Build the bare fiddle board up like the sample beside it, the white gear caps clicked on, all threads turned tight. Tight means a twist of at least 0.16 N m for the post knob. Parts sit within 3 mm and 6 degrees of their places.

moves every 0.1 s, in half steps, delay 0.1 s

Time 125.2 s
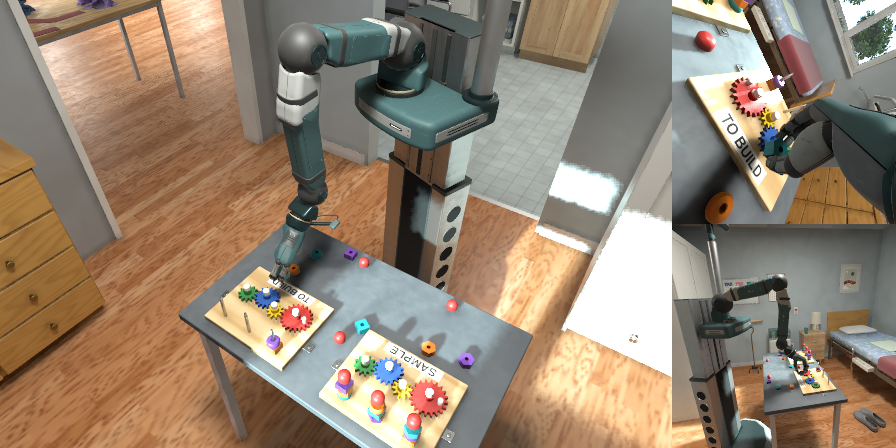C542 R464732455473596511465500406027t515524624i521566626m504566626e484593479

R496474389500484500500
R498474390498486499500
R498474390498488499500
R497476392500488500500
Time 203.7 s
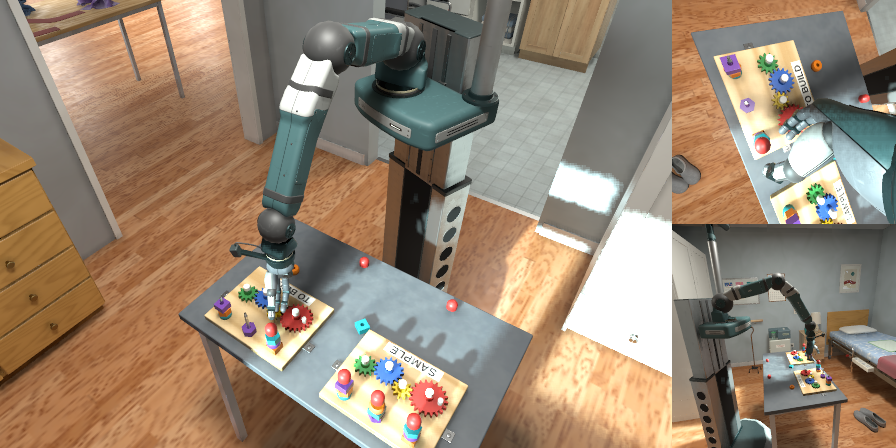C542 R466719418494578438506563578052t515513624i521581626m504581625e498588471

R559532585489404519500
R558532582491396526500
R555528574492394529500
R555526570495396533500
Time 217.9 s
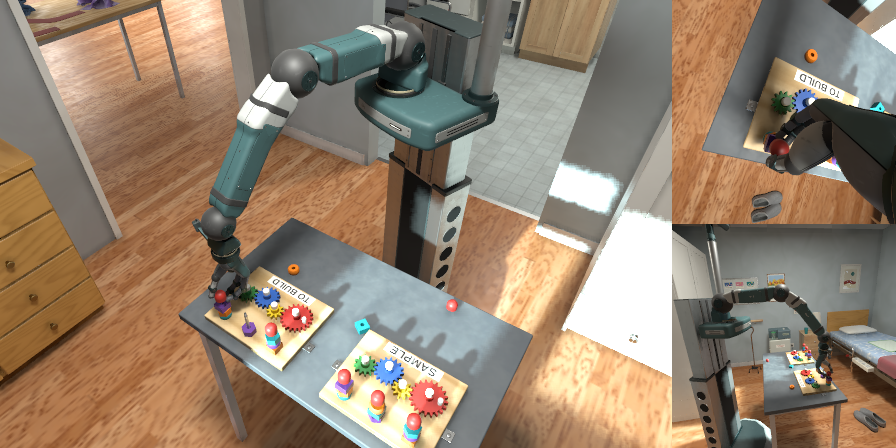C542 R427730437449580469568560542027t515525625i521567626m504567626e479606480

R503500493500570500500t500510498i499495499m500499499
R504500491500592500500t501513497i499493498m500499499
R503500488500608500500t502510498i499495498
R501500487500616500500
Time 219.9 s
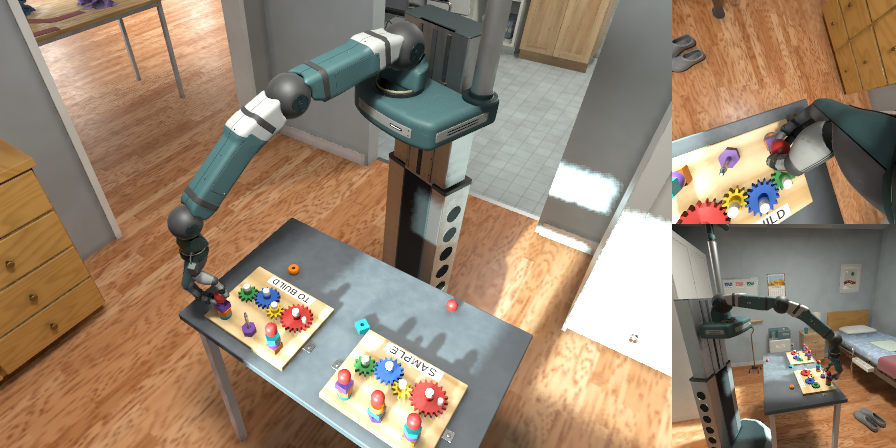C542 R426730435559580489422560515025t516526625i521565626m504567625e474620486

R505498513500620500500
R508498512500618500500
R511498509501618498500
R512498507501618498500
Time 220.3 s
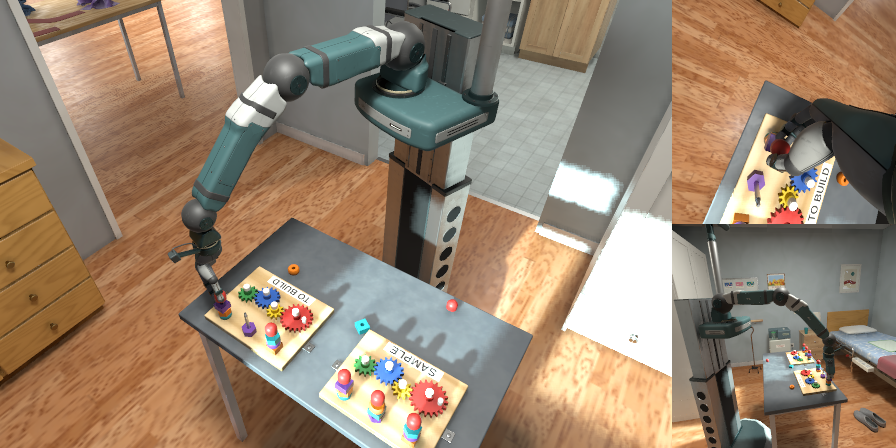C542 R425730436530580447460560569025t516527624i521566626m504567625e474610486

R514498504500618500500
R514498502500618500500
R513498499501610498500t500511498m500496499
R509498500501572498500
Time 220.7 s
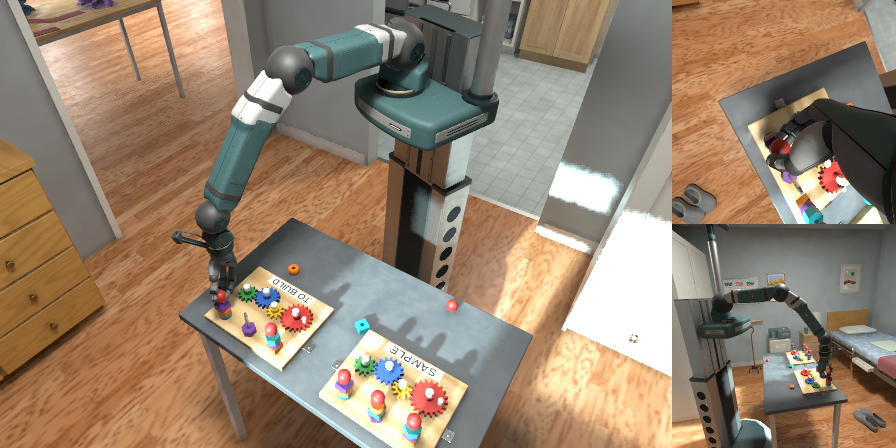C542 R426730437480580443526560575025t516527624i521566626m504567625e477606483

hold
R502500501500504500500
R502500501
Rt500509498i500495499m501497499
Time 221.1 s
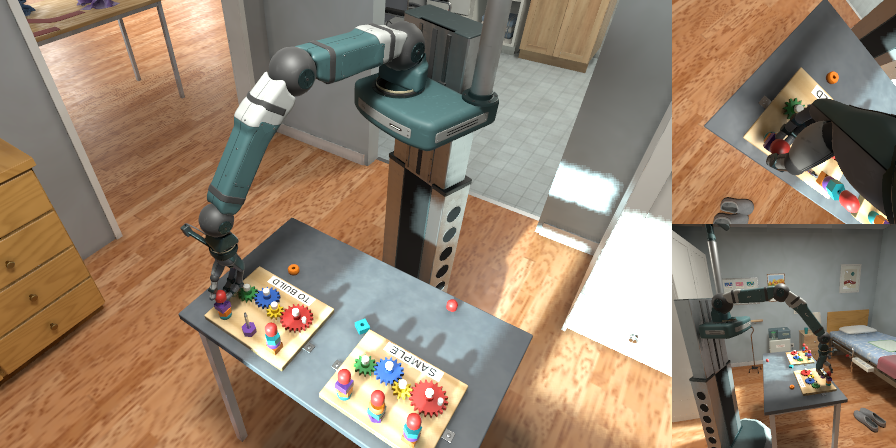C542 R426730437464580452548560564025t516527625i521566626m504567625e478606482

R502498501500498500500t500503500i500498500m500499500
R502498501500492500500t500499500i500501500m500501500
R497498501500470500500t500497500i500503500m500503500
R495498502500446500500t500495500i500505500m500505500
R490498502500416500500t499495499i500505499m500505500
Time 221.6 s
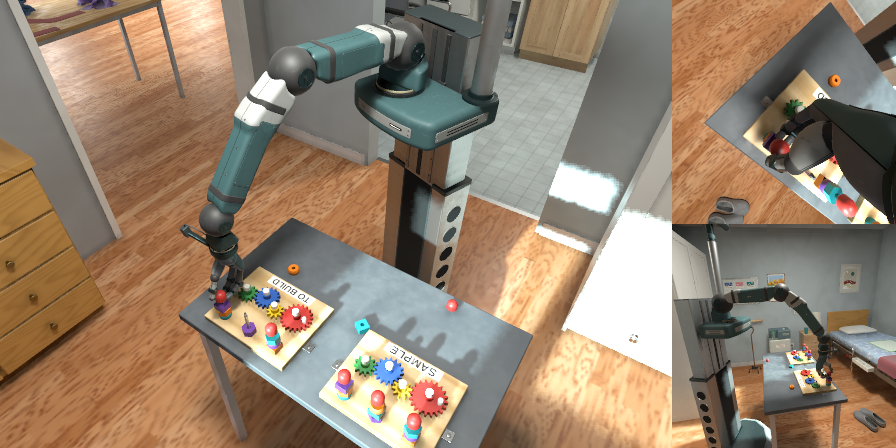C542 R426730437468580449542560568028t516525625i521568626m504568626e478606482

R487500501500392500500t499498499m500502499
R486500498500380500500i500501500m500500499
R485500494500378500500m500499500
R488500493500378500500i500499500
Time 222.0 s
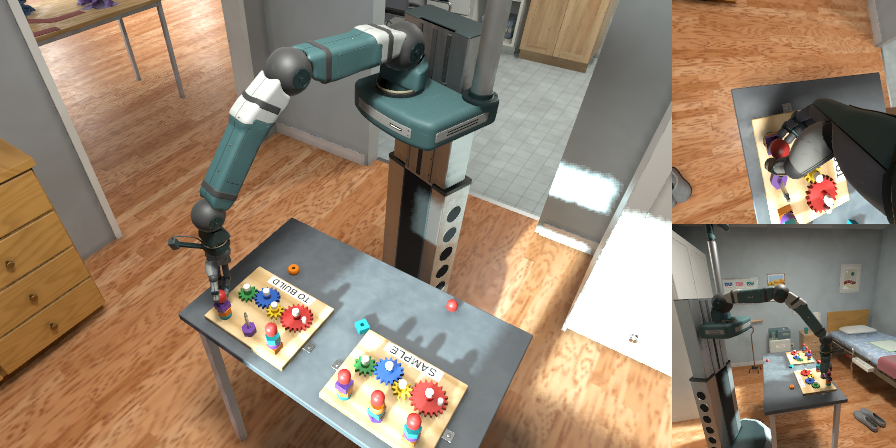C542 R426730436510580441488560579036t516521624i521572625m504572625e475607485

R491500490499378502500
R495500487499378502500
R496500485500378500500
R499500487500378500500
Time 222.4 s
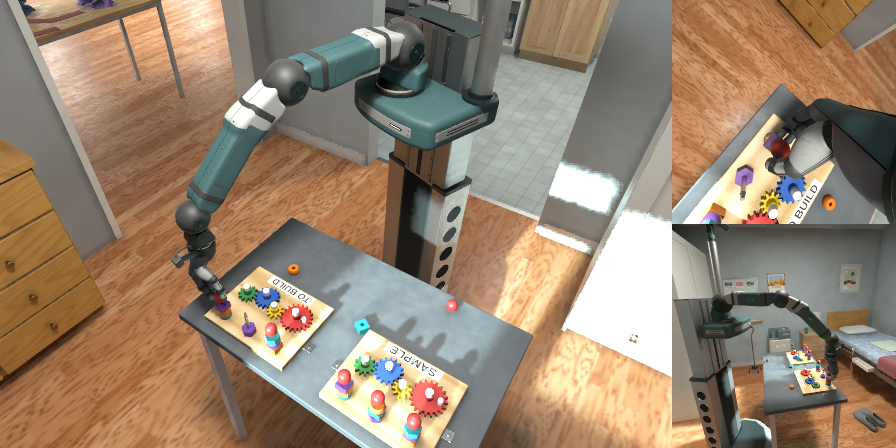C542 R425730435552580469431560541035t515522624i521571625m504572625e474615486

R504500486499380502500
R506500487498380504500
R509498489498378504500
R510498491498378504500
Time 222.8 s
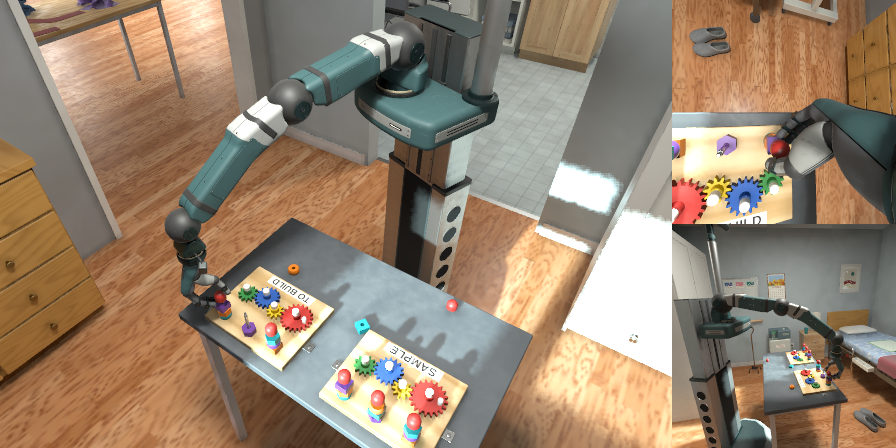C542 R426730434556580520424560473035t515522624i521571625m504572625e475626485

R512500492500380504500
R512500497501378503500
R513500499504378500500
R514500502505378498500
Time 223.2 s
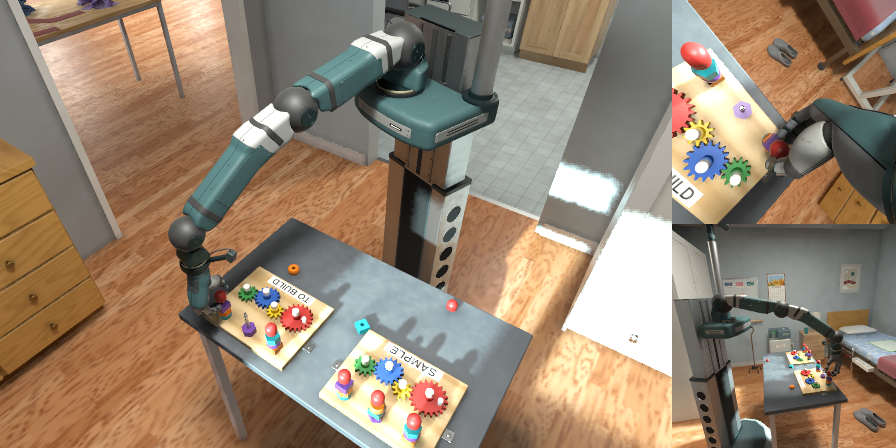C542 R427730434519581555471558424035t515522624i521571625m504572625e478628482

R513500506503380497500
R512500507503380499500
R510500511500378500500
R507500514500378500500
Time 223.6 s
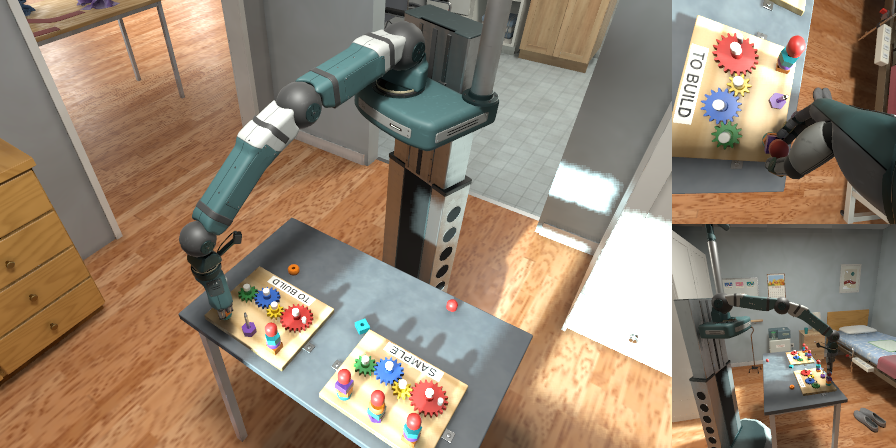C542 R428730435470580552540560431035t515522624i521571625m504572625e481622479

R505498513501378498500
R503498514501378498500
R498498514500380500500
R494500513500380500500
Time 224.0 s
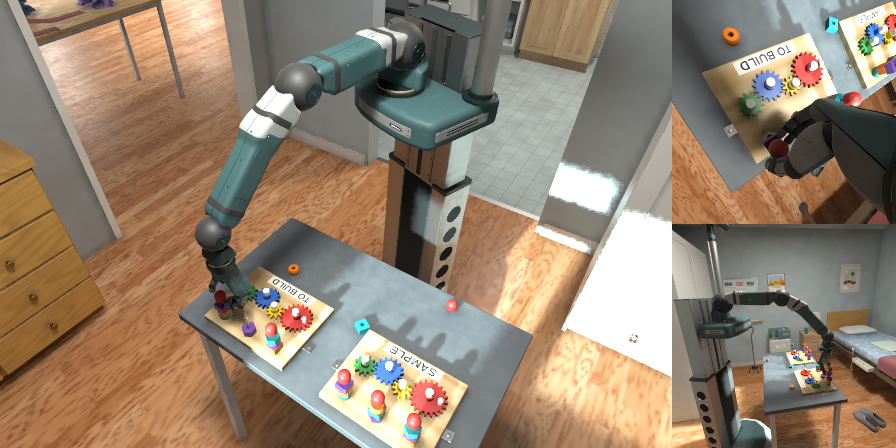C542 R428730436441580510579560487035t515522624i521571625m504572625e481611478

R493500512501386498500
R495500507501426498500
R499500502500470500500
hold
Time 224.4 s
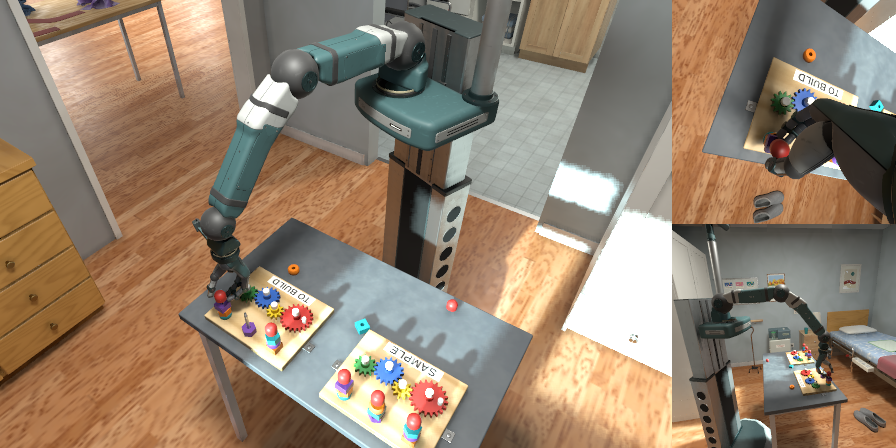C542 R427730437450580467567560544035t515522624i521571625m504572625e479606480

hold
R498500499500504500500t500504500i500496500m500495500
R500500500500506500500
R501500498500514500500t500504500i500496500m500495500
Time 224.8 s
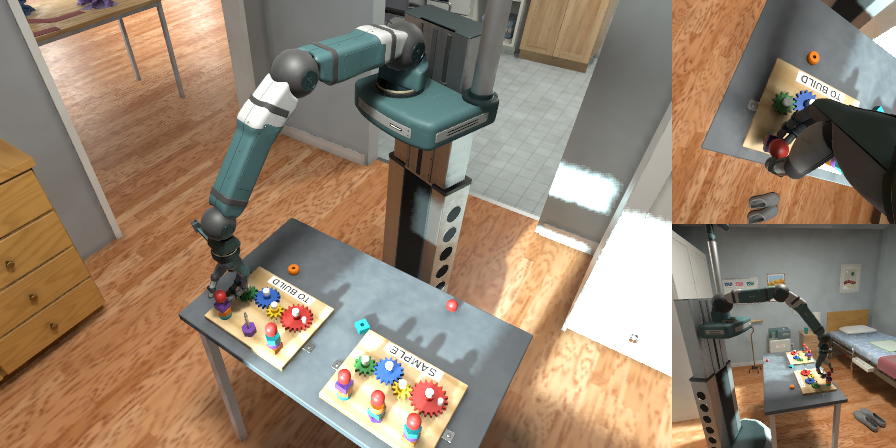C542 R427730437450580466566560545033t515522624i521571625m504571625e479606480

R503500499500526500500t500501500i500495500m500495500
R504500495500548500500t500501500i500499500m500499500
R503500493500568500500t500505499i500497499m500498499
R503500488500592500500t501510498i499495499
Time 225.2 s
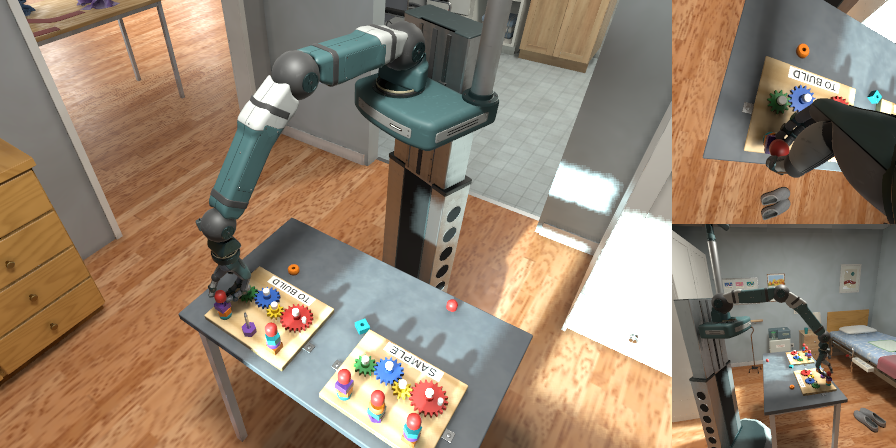C542 R427730437445580477574560531028t515524624i521567626m504567626e480607480

R503500488500608500500i499495498m500497498
R501500487500618500500t501510498i499494499m501495499
R497500486500620500500t501510498
R495500487499618502500t501507499i500496499m500496499
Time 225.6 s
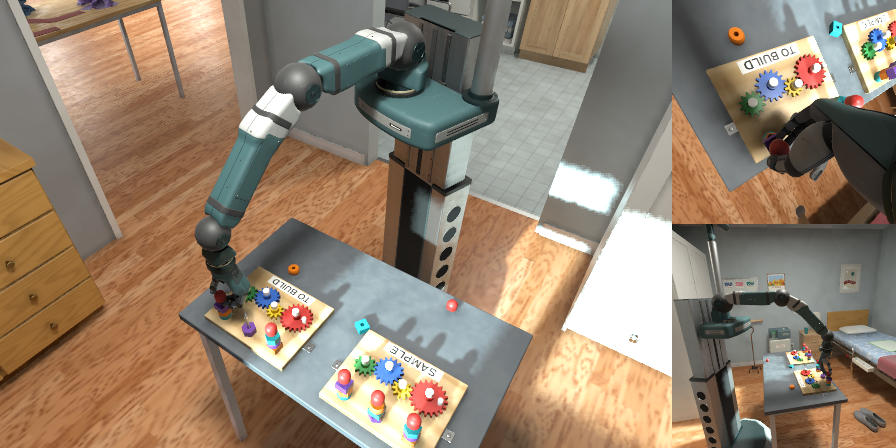C542 R427730436444580520575560474026t515526624i521566625m504567625e481614478

R492500488499618502500
R491500492497618501500m500497499
R490500493497620501500t501509498
R488498497495620502500t502510498i500496499
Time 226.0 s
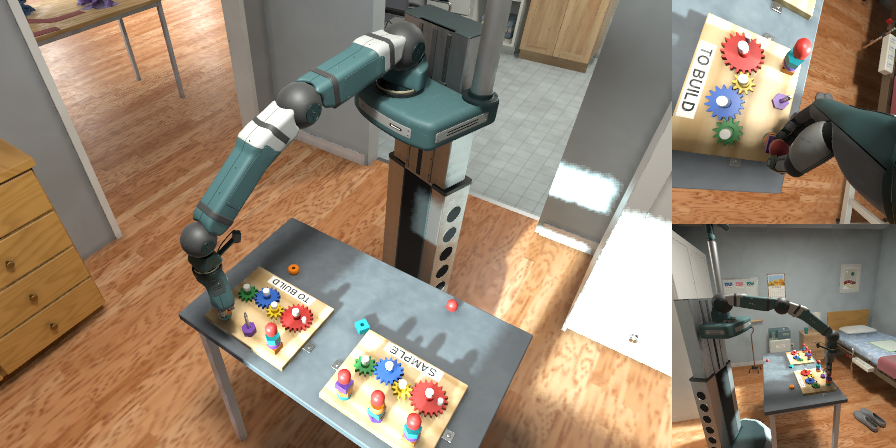C542 R427730435478580556529560426026t515525624i521566625m504566625e480624479

R487498499494618504500t502511498i500495499m500496499
R487498501495618502500t503511498
R488500503496618498500m500495498
R489500506500618496500i499494499
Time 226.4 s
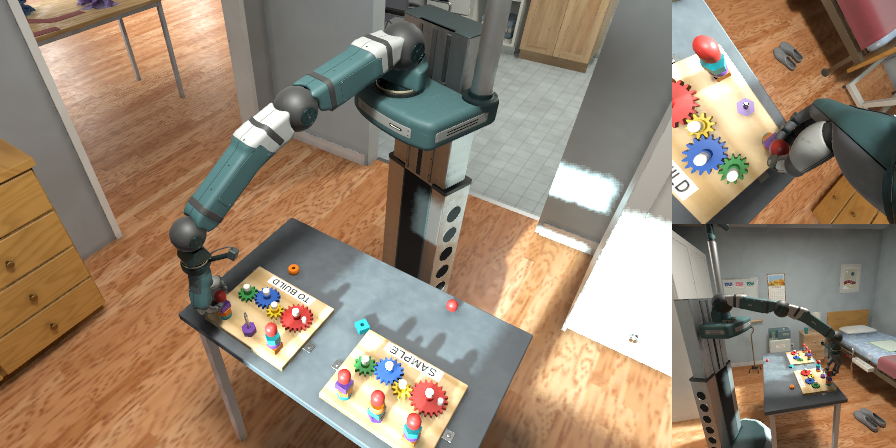C542 R427730435526582552461558428025t514526624i521566625m504567626e478627482

R488500508502618494500
R492500509502618496500
R495500511501618498500
R498500514500618500500
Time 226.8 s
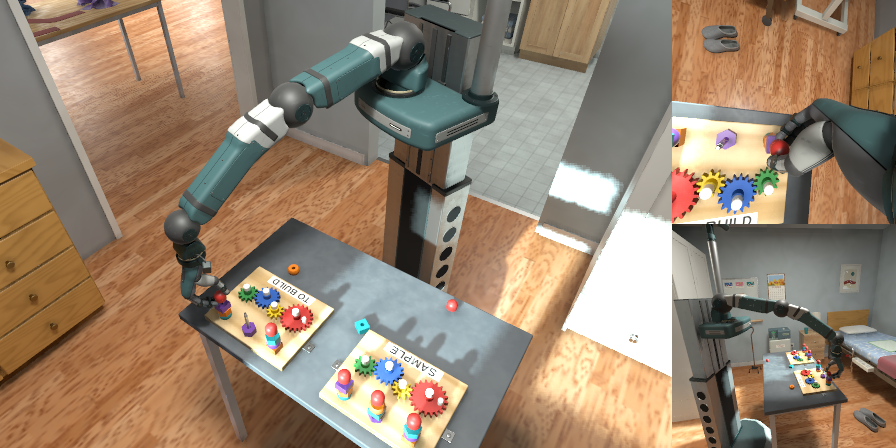C542 R426730435558580514422560481025t515526625i521566625m504567625e475625485

R501500513500620500500
R503500512500620500500
R506498511500618500500
R510498511501618498500
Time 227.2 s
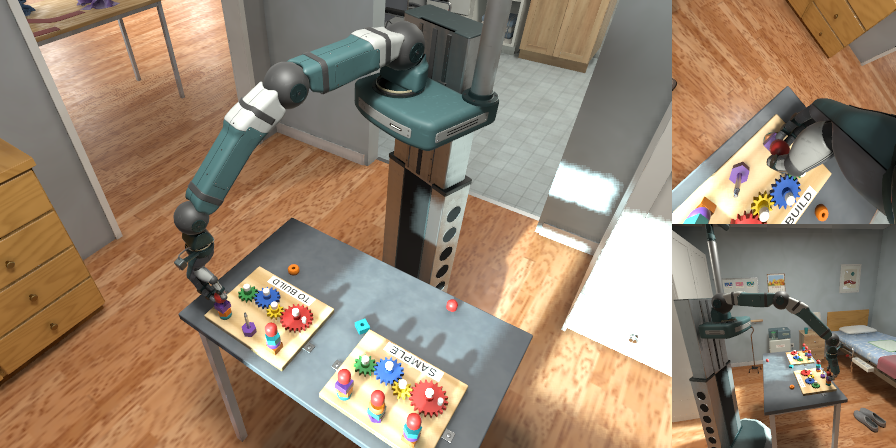C542 R425730435549580465435560547025t515526625i521566625m504567625e474614486

R512500507501618498500t502509498i500496499
R515500506500618500500t501510497i500495498
R514498504500618500500
R515500500501618498500
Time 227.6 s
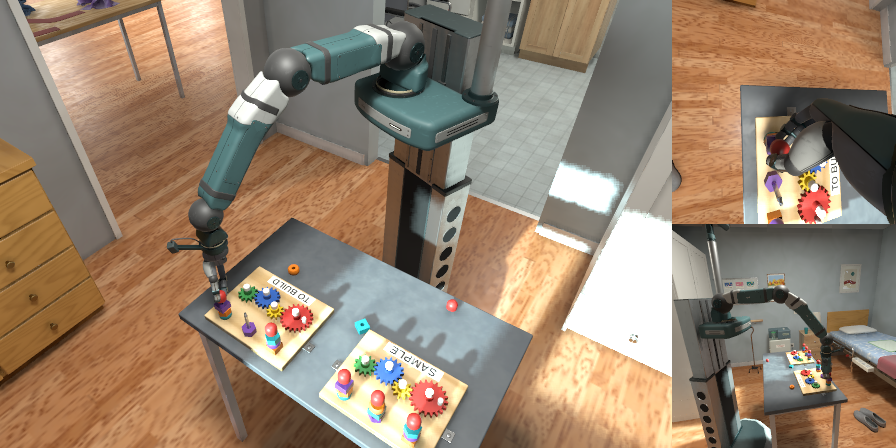C542 R426730436506580440492560579025t517527624i521566625m504567625e475607485

R514498497501612498500t500506499i500497500m501496499
R510498498500572500500i500496500
R504500500500528500500t499507498i499495499m500495498
R500500500t499507498
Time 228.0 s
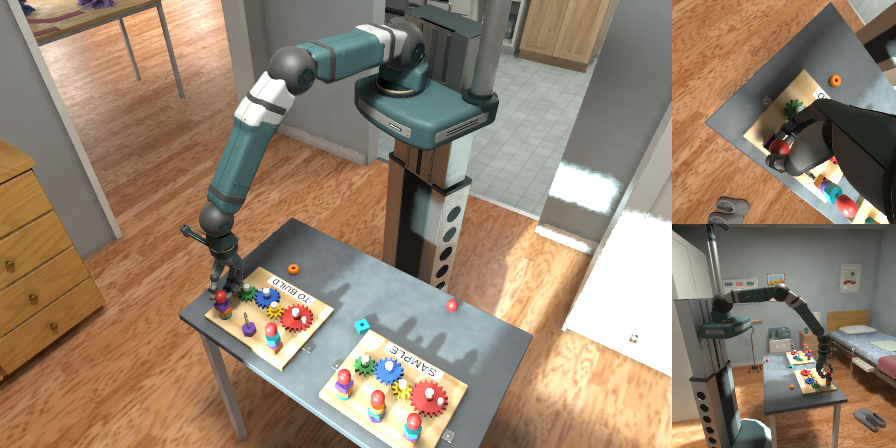C542 R426730437464580451547560564026t517526624i522566626m504567626e478605482

Rt499508498
Rt500507499i500497499m500497499
R501498498500498500500t500502500i500499500m500499500
R500496500500492500500t500499500i500501500m500501500
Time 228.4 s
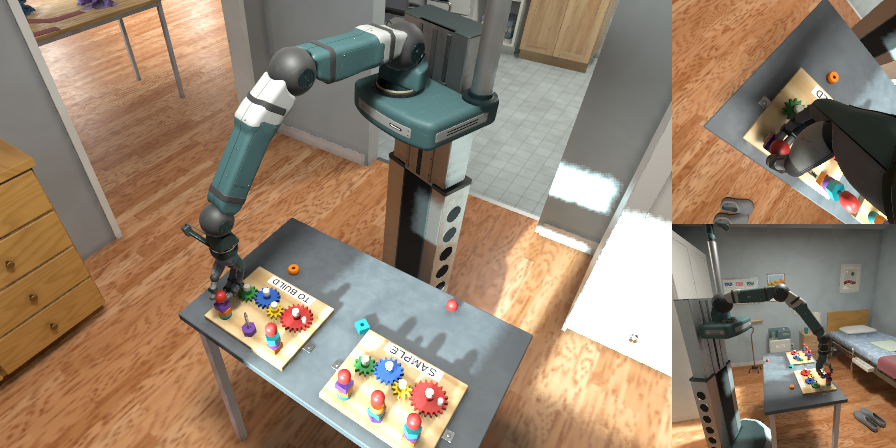C542 R426730437464580452548560564025t516526624i521566625m504567625e478606482

R497498501500470500500t500497500i500503500m500503500
R495498502500446500500t500496500i500503500m500504500
R490500502500416500500i500502500
R487500501500392500500t500499500
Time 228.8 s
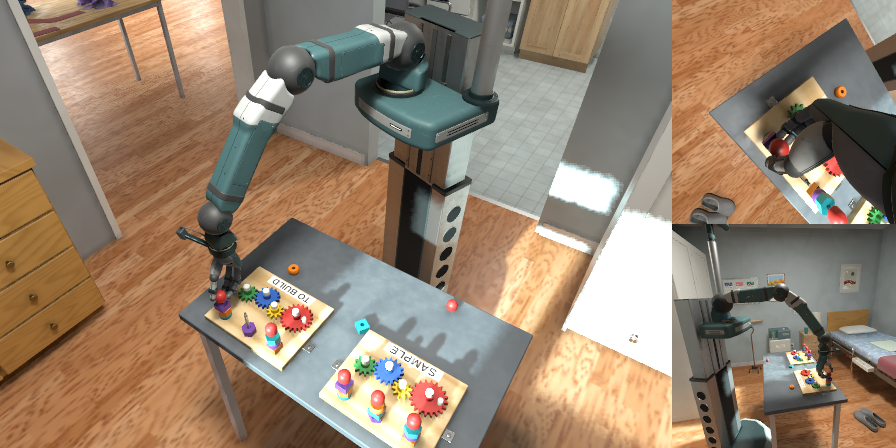C542 R426730437478580444529560575032t516523624i521570626m503571626e477605483

R486500498500380500500
R485498494500378500500i500501500
R489500491500378500500t499500500
R491500490500378500500
